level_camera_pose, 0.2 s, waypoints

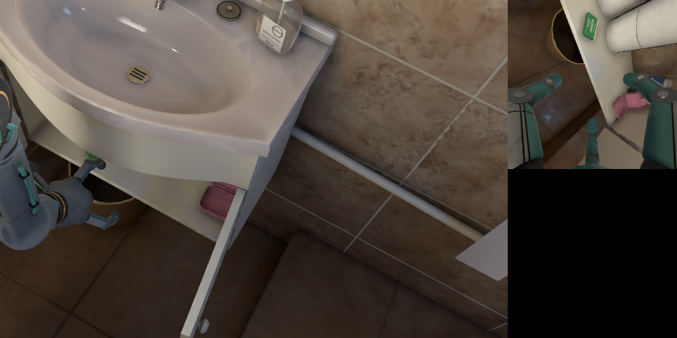R -158 1010 504, 30 75 58, 90 -44 9, 102, tips 0 -59 146, 51 29 147, -51 29 147. Camera 1124, 14 85 50, 99 -17 0
R461753376530575558590456509102t500500500i500500500m500500500

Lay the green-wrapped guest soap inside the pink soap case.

R453749381526567570592460504102t500499500
